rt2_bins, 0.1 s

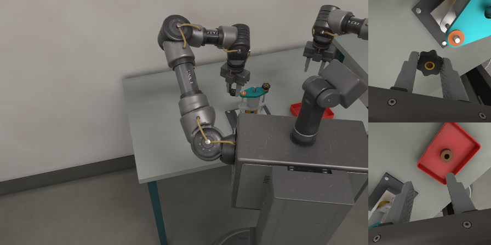R 600 -143 232, 0 0 -100, -30 -95 0, 46. L 478 185 196, 0 0 -100, -53 -85 0, 31. Base. Camera -578 223 1172, 66 11 -74, 12 -99 -4

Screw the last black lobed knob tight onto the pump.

0 128 128 128 128 128 128 149 131 119 132 128 128 137 203 128 128 128
